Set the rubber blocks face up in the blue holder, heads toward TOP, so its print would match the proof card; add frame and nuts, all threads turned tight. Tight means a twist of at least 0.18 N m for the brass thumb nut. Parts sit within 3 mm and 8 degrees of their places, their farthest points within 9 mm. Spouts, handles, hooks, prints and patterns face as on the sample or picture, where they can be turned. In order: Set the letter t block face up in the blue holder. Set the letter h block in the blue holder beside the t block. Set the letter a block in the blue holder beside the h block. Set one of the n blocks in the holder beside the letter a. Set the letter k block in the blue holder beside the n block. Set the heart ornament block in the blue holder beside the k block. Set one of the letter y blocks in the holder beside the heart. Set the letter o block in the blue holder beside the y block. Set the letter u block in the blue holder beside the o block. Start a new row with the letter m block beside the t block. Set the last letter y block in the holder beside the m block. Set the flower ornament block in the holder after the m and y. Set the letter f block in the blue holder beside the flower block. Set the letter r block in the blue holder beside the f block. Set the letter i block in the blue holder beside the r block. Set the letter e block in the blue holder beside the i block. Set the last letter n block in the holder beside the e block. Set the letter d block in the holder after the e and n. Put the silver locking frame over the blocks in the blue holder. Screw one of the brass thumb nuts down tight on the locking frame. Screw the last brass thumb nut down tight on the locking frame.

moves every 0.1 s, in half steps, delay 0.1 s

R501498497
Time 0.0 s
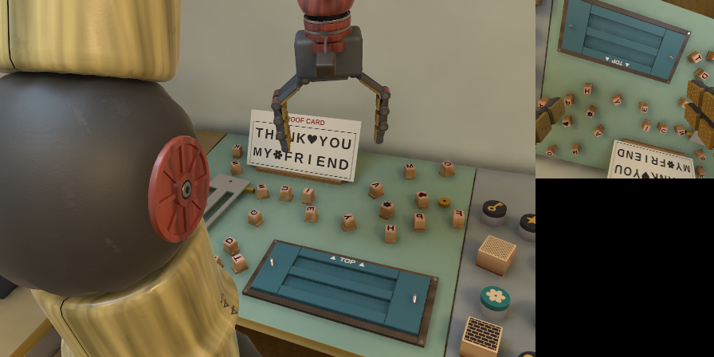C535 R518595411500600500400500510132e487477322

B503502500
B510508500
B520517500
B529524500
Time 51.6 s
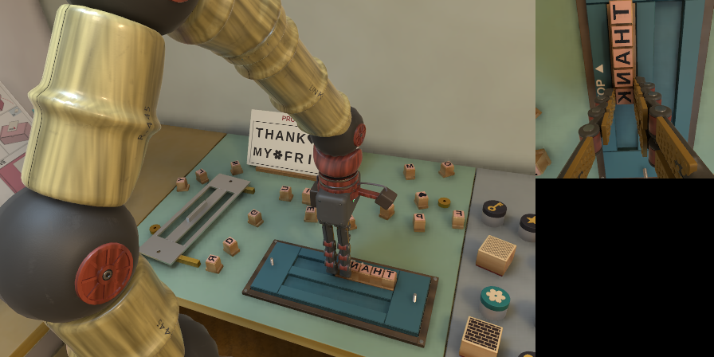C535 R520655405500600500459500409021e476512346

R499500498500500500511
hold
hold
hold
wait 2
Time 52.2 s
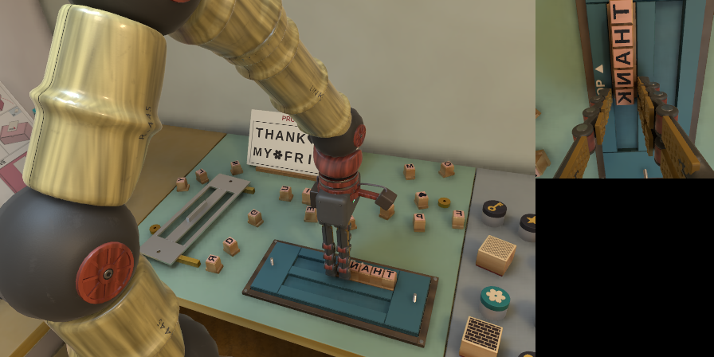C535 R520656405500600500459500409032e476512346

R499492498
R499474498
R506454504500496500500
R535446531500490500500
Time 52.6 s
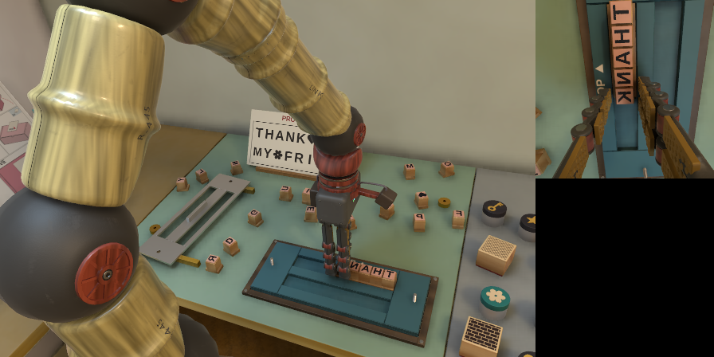C535 R520654405500600500459500409032e476512345

R565450562501482502500
R591470588501476502500
R605488599500474500500
R607500600500472500500
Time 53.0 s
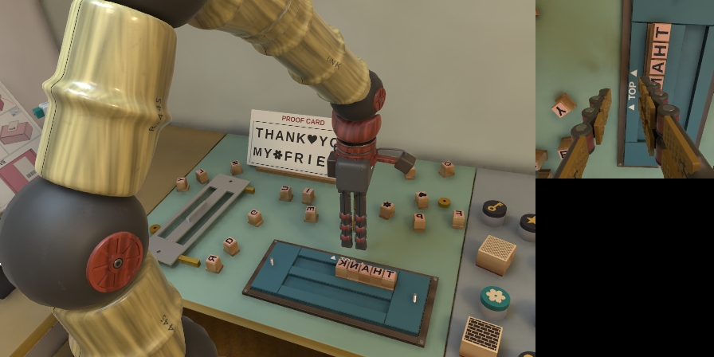C535 R531645416500600500469500405032e480512351

R607498600502470499500
R604496597502468499500
R602496598503470497500
R595504592503472497500
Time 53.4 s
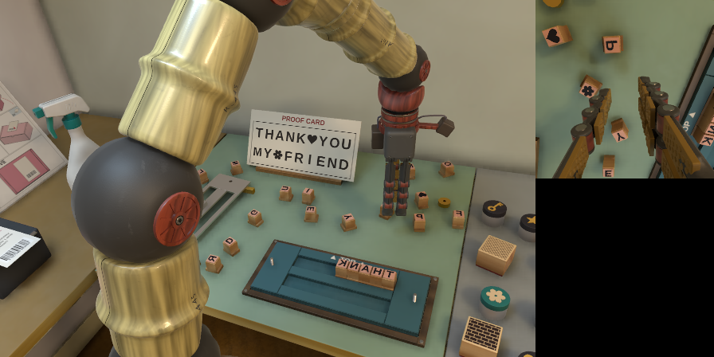C535 R553645436499600499489499401032e496521368

R584514582501474497500
R557524554502478499500
R529530527504484498500
R507520506
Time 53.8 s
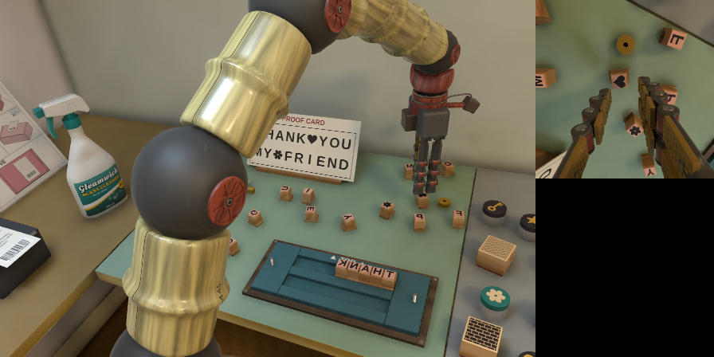C535 R570648453499600499507499400032e509533381

hold
R497496499501500497500
hold
hold
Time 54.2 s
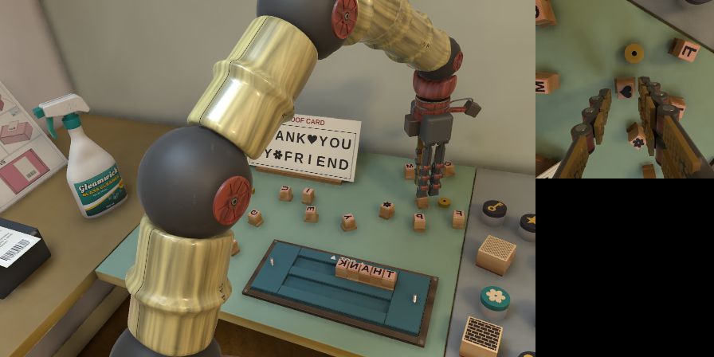C535 R571651454500600500510500401032e510534382

R499504498
R500512496
R498520496
R499520498
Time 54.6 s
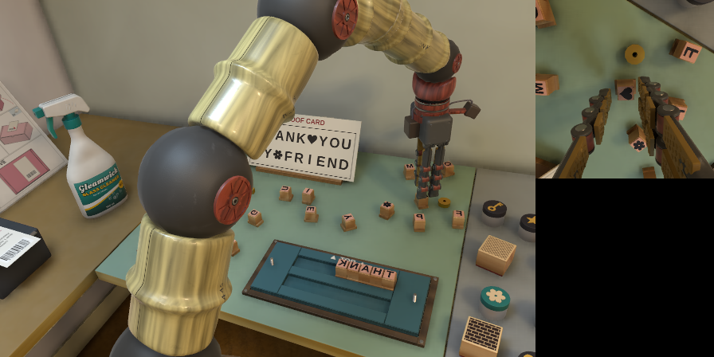C535 R571652454500600500510500401032e510535382

R497518499
R499514498
R497508497
hold
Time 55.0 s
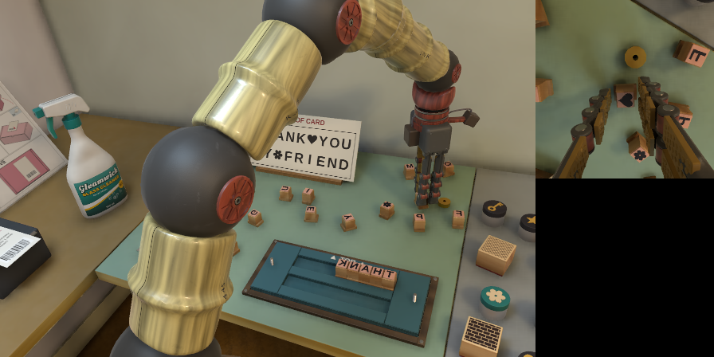C535 R571657454500600500510500401032e511537383

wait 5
R497496497
hold
hold
hold
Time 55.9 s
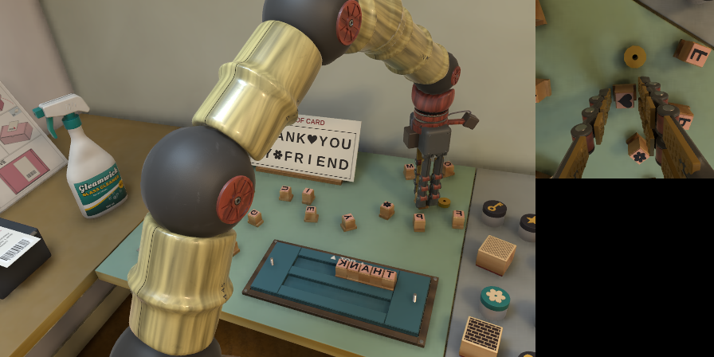C535 R571658454500600500510500401032e511537383

R499496498500500500486
hold
hold
hold
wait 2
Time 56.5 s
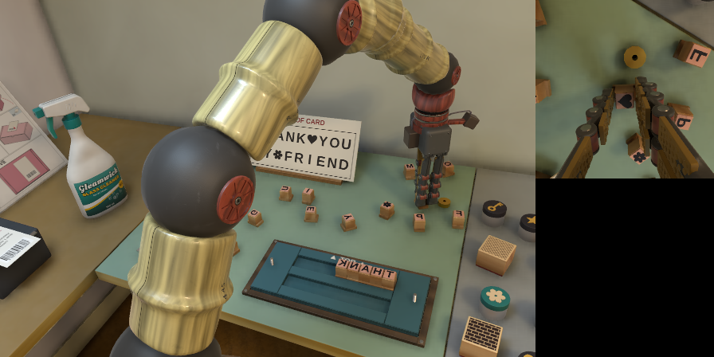C535 R571658454500600500510500401022e511537383

R497486499500502500500
R497468499500506500500
R497450497500520500500
R496438495500544500500
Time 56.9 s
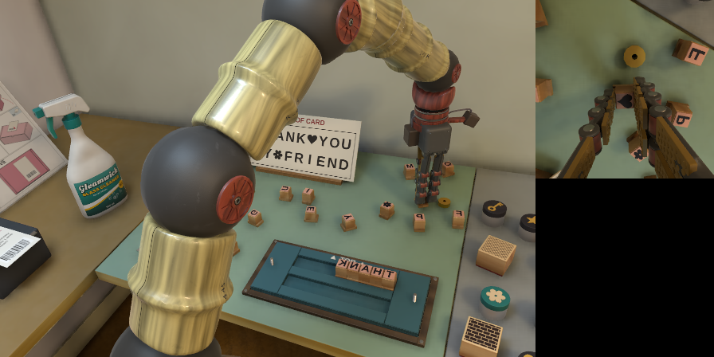C535 R571655454500600500509500400021e511536383

R486440488500566500500
R468448475500578500500
R449464461500586500500
R439478452500592500500
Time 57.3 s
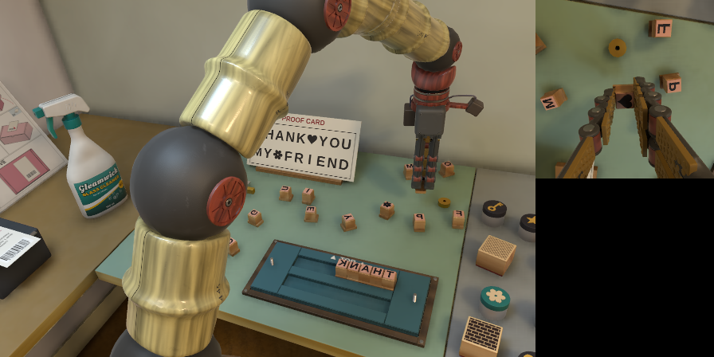C535 R568645451500600500470500405021e506530379

R438488450500598500500
R438496450498604501500
R438498450498608501500
R436498451498610501500
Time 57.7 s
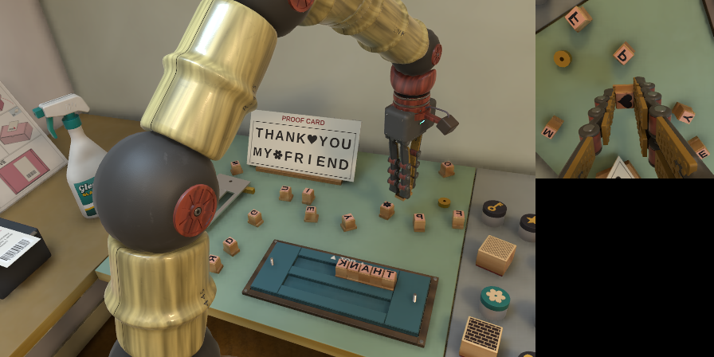C535 R556642442500600501417501444021e498523370

R437496448500612500500
R437494448500614500500
R437496448500614500500
R436496451499614503500
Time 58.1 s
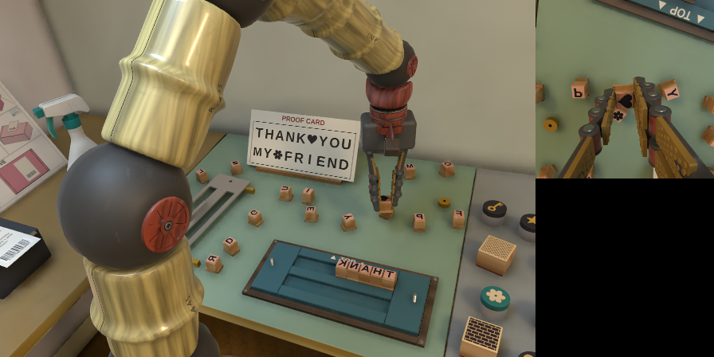C535 R544642432501600500402501518021e489517362

R438496450499612503500
R438496450498608501500
R438498450500604500500
R436496451500600500500
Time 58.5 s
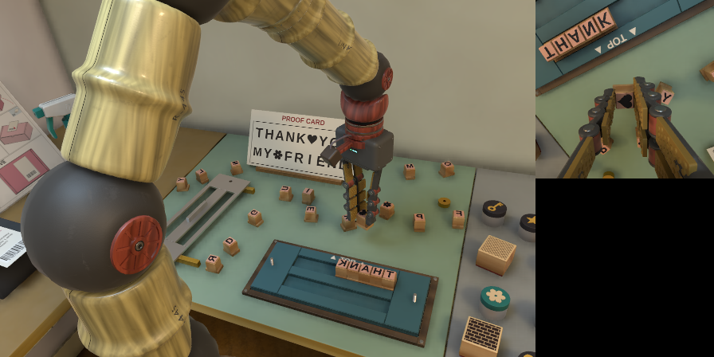C535 R532642422500600500441500581021e481513353

R438498450501596502500
R440502451500590500500
R449512456498582501500
R460522467499574503500
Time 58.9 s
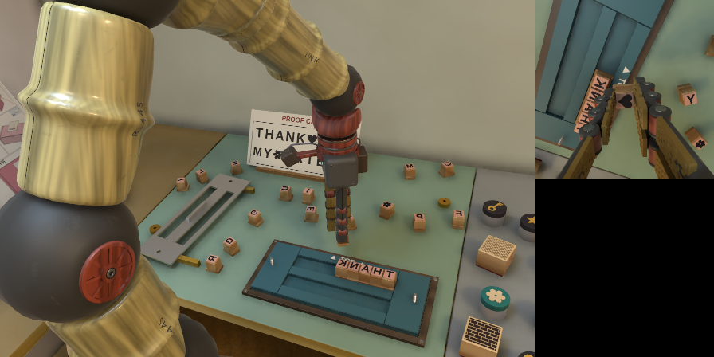C535 R520643413501600501504499600021e473510343

R476532480501554502500
R489540489500528500500
R496534495
hold
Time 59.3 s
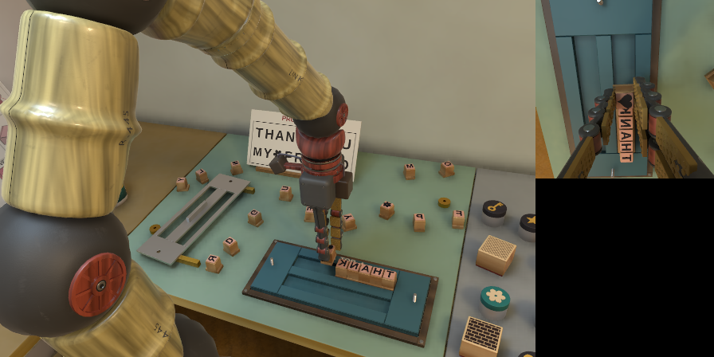C535 R514649408500600500541500591021e472511342

hold
Re509492511
hold
hold
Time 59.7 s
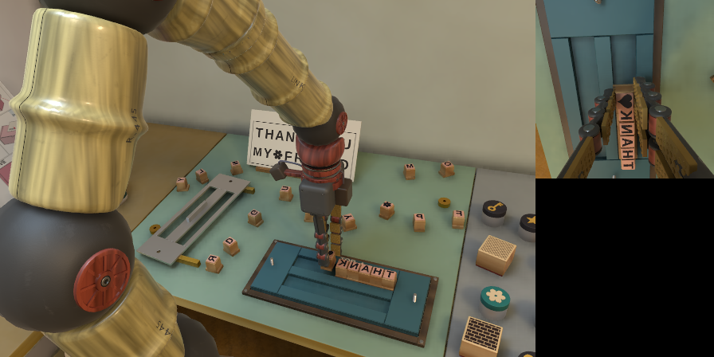C535 R514651408500600500541500591021e472511344

hold
hold
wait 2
R502498499
hold
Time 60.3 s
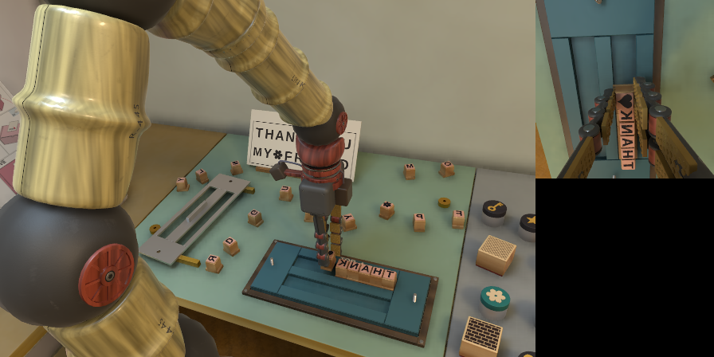C535 R514651408500600500541500591021e473510344

hold
hold
R501500497
R503504497
R503508497
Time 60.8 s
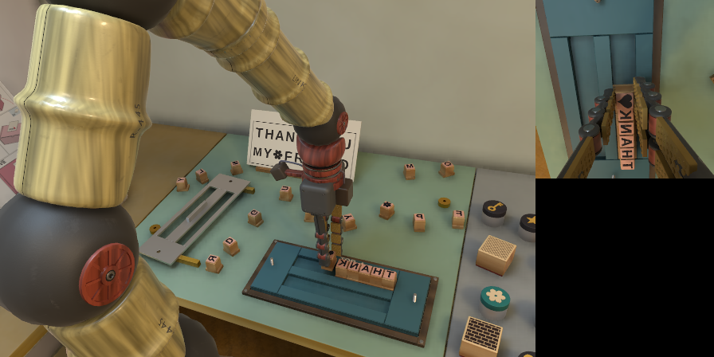C535 R514652408500600500541500591021e473511344

R503508497
R503508497
R501510497
R501510497
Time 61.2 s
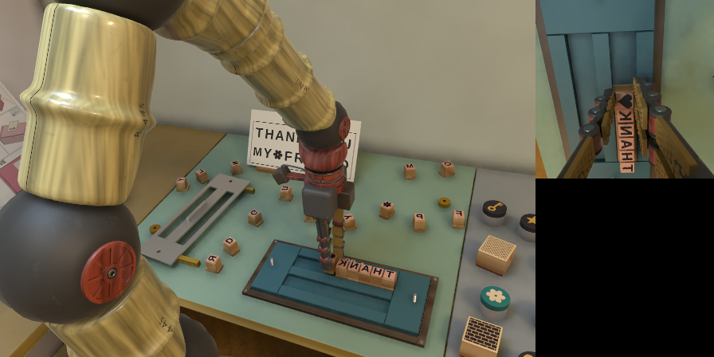C535 R515654408500600500541500591021e474511345

R501508497
R501502497
hold
hold
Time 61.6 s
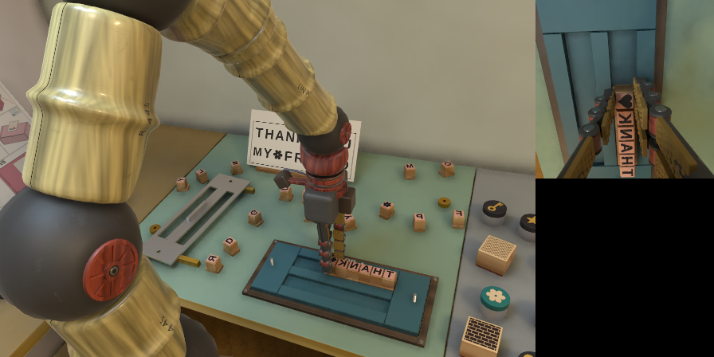C535 R515656408500600500541500591021e475512347

R499500498500502500511
hold
hold
hold
R499498498
